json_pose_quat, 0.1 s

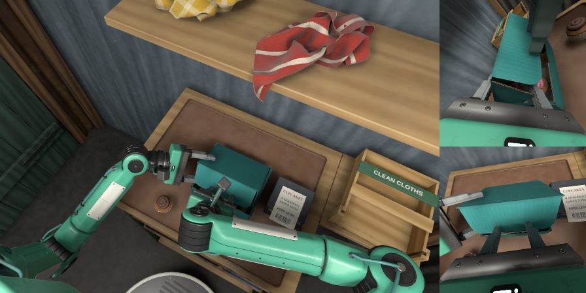R 487 17 154, 65 8 -75, 12 -99 0, 52. L 544 95 131, 49 -79 -38, -65 -4 -76, 70. Base. Camera 266 -96 901, 42 22 -88, 50 -87 1
{"right": {"position": [0.487, 0.017, 0.154], "rotation": [0.022, -0.934, -0.059, -0.350], "gripper": 0.052}, "left": {"position": [0.544, 0.095, 0.131], "rotation": [0.014, 0.455, -0.693, 0.558], "gripper": 0.070}, "base": [0.000, 0.000, 0.000]}

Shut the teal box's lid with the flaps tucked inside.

{"right": {"position": [0.488, 0.017, 0.155], "rotation": [0.022, -0.935, -0.059, -0.350]}, "left": {"position": [0.544, 0.096, 0.131], "rotation": [0.016, 0.454, -0.699, 0.553], "gripper": 0.067}}
